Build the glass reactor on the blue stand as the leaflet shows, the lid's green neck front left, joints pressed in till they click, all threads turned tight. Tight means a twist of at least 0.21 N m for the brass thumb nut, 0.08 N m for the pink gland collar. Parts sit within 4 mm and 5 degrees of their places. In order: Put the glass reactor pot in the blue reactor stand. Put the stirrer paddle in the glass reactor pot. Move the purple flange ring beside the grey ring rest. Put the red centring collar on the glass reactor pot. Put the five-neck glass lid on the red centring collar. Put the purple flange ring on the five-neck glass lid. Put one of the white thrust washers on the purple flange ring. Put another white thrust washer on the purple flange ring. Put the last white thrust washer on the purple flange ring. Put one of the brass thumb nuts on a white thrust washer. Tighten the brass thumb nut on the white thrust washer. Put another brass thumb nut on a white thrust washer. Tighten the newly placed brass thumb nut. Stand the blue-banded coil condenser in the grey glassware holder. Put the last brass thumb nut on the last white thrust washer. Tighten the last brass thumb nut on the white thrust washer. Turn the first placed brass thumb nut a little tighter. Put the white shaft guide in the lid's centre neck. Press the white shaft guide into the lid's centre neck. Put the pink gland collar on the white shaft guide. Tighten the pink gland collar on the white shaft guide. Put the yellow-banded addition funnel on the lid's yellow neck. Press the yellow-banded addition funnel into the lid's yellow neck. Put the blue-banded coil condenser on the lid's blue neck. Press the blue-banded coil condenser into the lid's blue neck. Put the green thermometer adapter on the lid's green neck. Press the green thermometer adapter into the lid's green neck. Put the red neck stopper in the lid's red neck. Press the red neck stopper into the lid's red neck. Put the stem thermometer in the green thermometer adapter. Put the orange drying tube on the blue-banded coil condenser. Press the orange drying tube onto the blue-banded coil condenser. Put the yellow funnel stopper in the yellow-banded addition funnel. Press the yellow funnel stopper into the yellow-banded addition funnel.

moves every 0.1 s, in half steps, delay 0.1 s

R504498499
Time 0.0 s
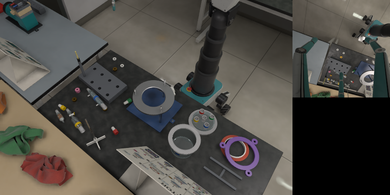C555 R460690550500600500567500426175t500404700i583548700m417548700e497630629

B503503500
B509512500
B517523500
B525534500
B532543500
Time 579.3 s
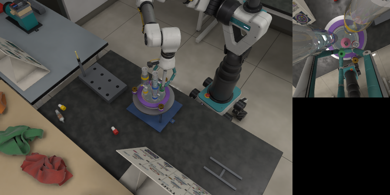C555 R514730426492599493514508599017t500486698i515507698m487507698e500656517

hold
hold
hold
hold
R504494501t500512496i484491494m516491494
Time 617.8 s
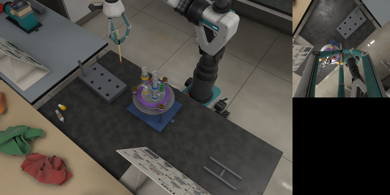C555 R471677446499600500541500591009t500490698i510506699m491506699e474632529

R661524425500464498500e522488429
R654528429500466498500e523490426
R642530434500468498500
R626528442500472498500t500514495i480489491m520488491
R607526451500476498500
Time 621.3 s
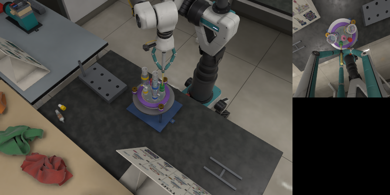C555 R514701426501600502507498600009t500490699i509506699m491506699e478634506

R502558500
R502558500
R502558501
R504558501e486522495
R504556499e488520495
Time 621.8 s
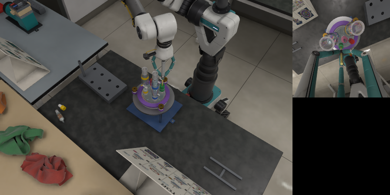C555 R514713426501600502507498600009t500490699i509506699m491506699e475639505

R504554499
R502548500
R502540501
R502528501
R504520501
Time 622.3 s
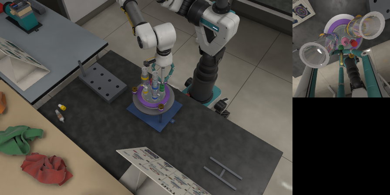C555 R514722426501600502507498600009t500490699i509506699m491506699e474642504

R504512499
hold
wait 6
R502500501
hold
hold
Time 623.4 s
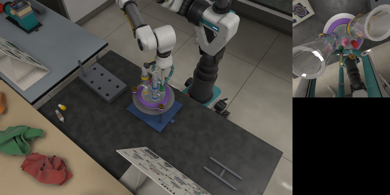C555 R514724426501600502507498600009t500490699i509506699m491506699e473643503

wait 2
R504500499
R504502499
R504506499
R504512499
R504518499
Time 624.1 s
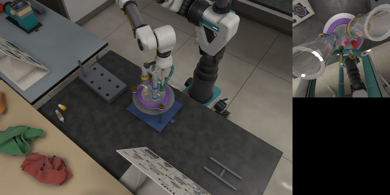C555 R514724426501600502507498600009t500490699i509506699m491506699e473643503

R504524499
R502528500
R502530500
Rt500515495
R502528501
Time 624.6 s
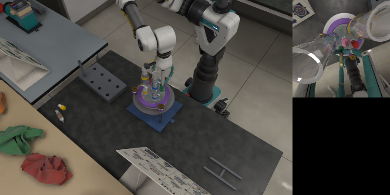C555 R514725426501600501507499600008t500490698i510506698m491506698e473643503

hold
hold
hold
R502512501
R502500501
R504494499
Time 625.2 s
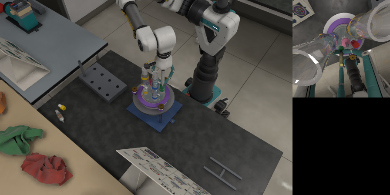C555 R514725426501600501507498600009t500490698i510506698m491506698e473644503

R504492501
R504492501
hold
hold
hold
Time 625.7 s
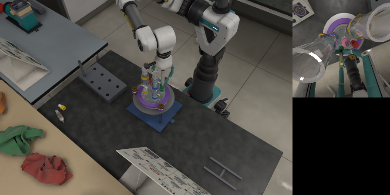C555 R514725426501600502507498600009t500489699i510506698m491506699e473643503

hold
R504498499t500508497i490494496m510494496
R504500499t500500499i499500500m501500500
Rt500499500i501500500m499500500
Rt500498500i501501500m499501500
Rt500498500i501501499m498501499
Rt500497500i502501500m498501500
Rt500497500i503502500m497502500
R502500501
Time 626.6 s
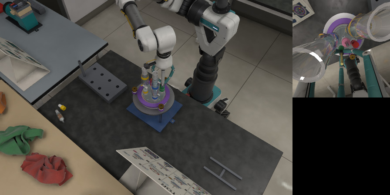C555 R514725426501600502507498600016t500485699i513507699m488507699e473643503

Rt500498500m497501500
Rt500498500i501501500
R502498500t500496501i503502501m496502501
R502490500t500493501i506503501m494503501
R504478499
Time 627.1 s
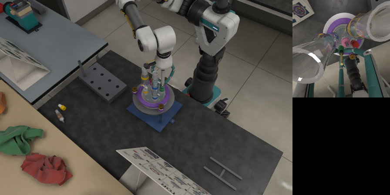C555 R514725426501600502507498600028t500479699i518511700m482510700e473643503

R504458499e510480506
R504442499
R503426497m499501500
R504418499499500502500
R504406499
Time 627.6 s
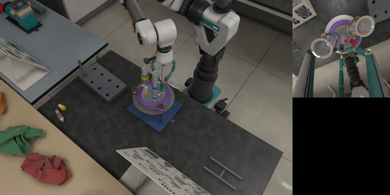C555 R514714426501600502507498600036t500476700i521512700m479512700e476638505

R504398499
R506384499499502502500
R506378499e531458509
R506384499e532460506
R504396499
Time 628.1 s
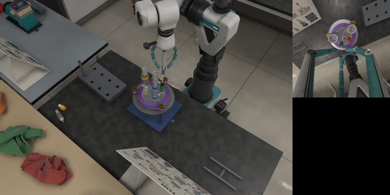C555 R515692425500600501508499600036t500476700i521512700m479512700e481630507

R502422501502500500500
R499444502503498497500
R500468502
hold
hold
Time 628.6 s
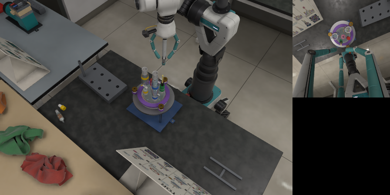C555 R514682426501600502507498600036t500476700i521512700m479512700e484628506

hold
hold
B500499501
B502493507
B504483520
B508472535
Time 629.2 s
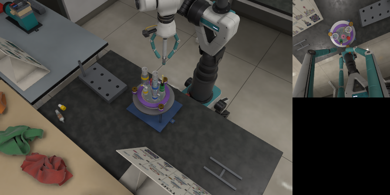C555 R515681425501600502505498600036t500476700i521512700m479512700e481628505

B511461548
B514452558
B516446567
B518443572
B519442574
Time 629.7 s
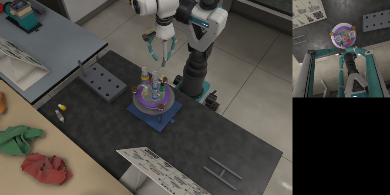C555 R511681422500600502485498599036t500476700i521512700m479512700e461628493

B519443573
B517446569
B515452561
B512460551
B509469539
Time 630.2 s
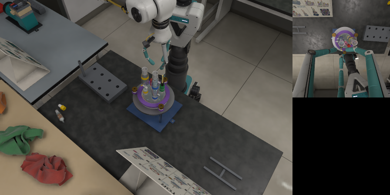C555 R509681418500600502461498592036t500476700i521512700m479512700e445627474

B506480525
R509496502
hold
hold
hold
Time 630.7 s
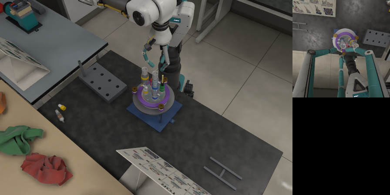C555 R510681416500600502455498589036t500476700i521512700m479512700e444627469

hold
hold
hold
hold
hold
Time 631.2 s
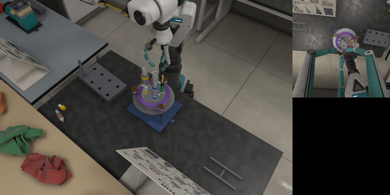C555 R509681416500600502455498589036t500476700i521512700m479512700e442628470

hold
R492502500500504502500t500503500i498499500m503498500
R475506500503508503500t500505499i493496498m507496498
R445514495505518505500t500502500i498499500m502499500
R416524492508528508500
R384534489511538512500m498501501
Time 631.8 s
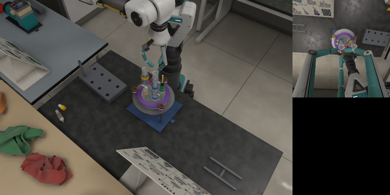C555 R504683416498600504460496592027t500479699i517510699m483510699e439629471

R361540487514546515500e449522519
R346544486515550519500
R338546486514552521500
R336548487512554524500
R336548487513554526500
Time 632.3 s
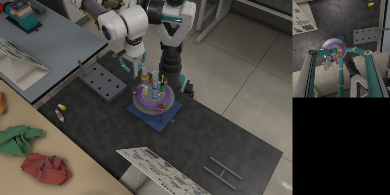C555 R475691414491598515492485598030t500479700i519511700m482511700e429634475

R336546487511552526500e470524505
R338546486509552529500e476524502
R342546487507550529500e481524497
R349548488507546529500e484528492
R357562488507544527500e483536488
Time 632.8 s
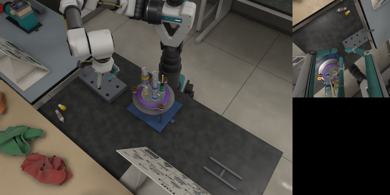C555 R442701411482595527530479593030t500479700i519511700m482511700e424638476

R363580488505540528500e483544480
R374602490504538526500e481554474
R380618490502534526500e481560472
R391630492502532524500e484566467
R397638492502530524500e483580465
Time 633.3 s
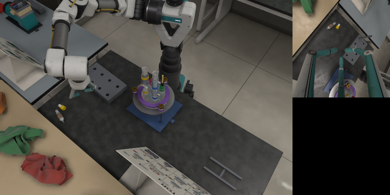C555 R415719409475590536557483580030t500479700i519511700m482511700e420648471

R403644493501528522500
R407648492501526522500e486604460
R408646494499524523500e485614463
R412642495499524521500e493618463
R421630497498520519500e501610463
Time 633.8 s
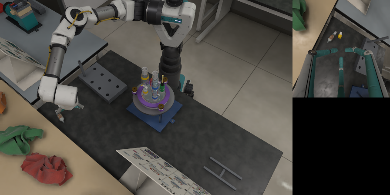C555 R395747408469585543573492568030t500479700i519511700m481511700e417667464

R434614498498518517500e508598465
R451586502499512513500e506582476
R465562507499508511500e501564487
R476544512e495544497
R485532514e494528501
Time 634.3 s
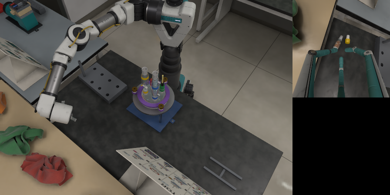C555 R383767408467582547580499560030t500479700i518511700m481511700e418681460

R493518512
hold
R501502504500500500500
hold
hold
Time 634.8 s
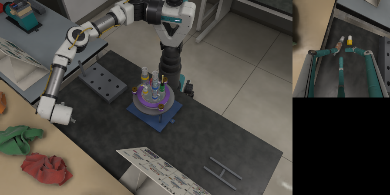C555 R381770409466582546580500559030t500479700i518511700m481511700e417683461

hold
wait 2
Rt500492500i493496500m507496500
hold
Rt500492500i493496500m507496500
Rt500491500i496498500m504498500
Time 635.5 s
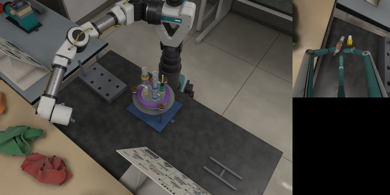C555 R381771409466582546581500559025t500471700i512507700m488507700e417683461

Rt500491500
Rt500492500
hold
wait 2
R498508509
R493518514
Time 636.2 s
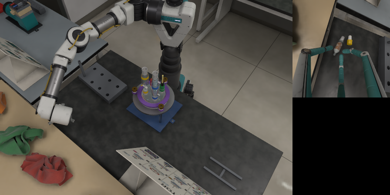C555 R381771409466582546580500559029t500460700i510506700m490506700e417683461

R489530521
R485534524
R487532524
R490524519
R495514512
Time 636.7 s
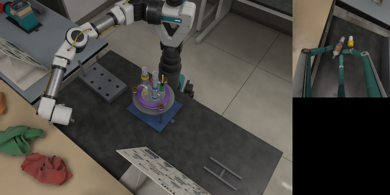C555 R378777413466582547580500559029t500460700i510506700m490506700e414685463

R499506506
Rt500498500
Rt500497500
Rt500496500
hold
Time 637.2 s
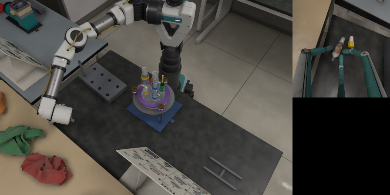C555 R378778413465582546580501559029t500460700i510506700m490506700e413686464

Rt500507500
Rt500507501
hold
hold
hold
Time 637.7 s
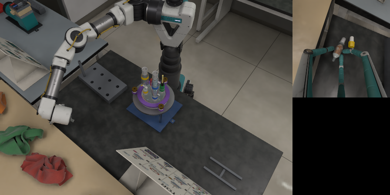C555 R378779413466582546580500559025t500467700i510506700m490506700e414686464

hold
hold
hold
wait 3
R502494501
hold
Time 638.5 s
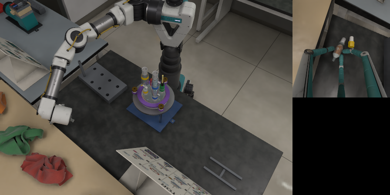C555 R378778414466582546581500559025t500467700i510506700m490506700e414686463

hold
hold
hold
hold
Rt500509500
hold
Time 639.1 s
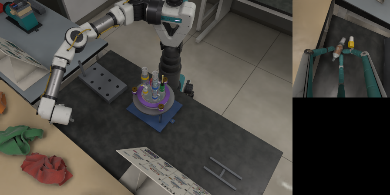C555 R378778413466582546580500559024t500467700i510506700m490506700e414686463

Rt500509500
Rt500511499m501497499
Rt500511498i500497499m502494498
Ri499495498m503491497
Ri499492498m503488497
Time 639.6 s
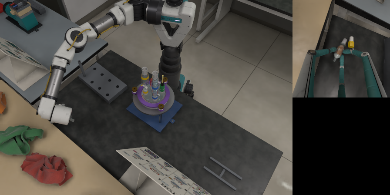C555 R378778413466582546580500559022t500474701i510508700m490509700e414686463

Ri499490497m504487496
Ri499488497m505486496
hold
hold
hold
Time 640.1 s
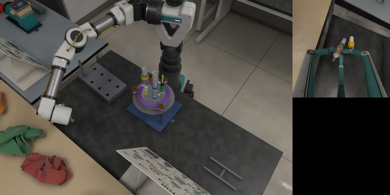C555 R378778413466582546580500559021t500470702i511504699m491505699e414686463

hold
hold
R503494503
hold
hold
R502496501
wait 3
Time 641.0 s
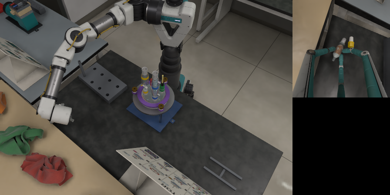C555 R378778413466582546581500559021t500470702i511504699m491504699e414686464

R504488501
R508478498
R509462494
R512452491498498499500
R519448493497498497500
R531446499494498493500
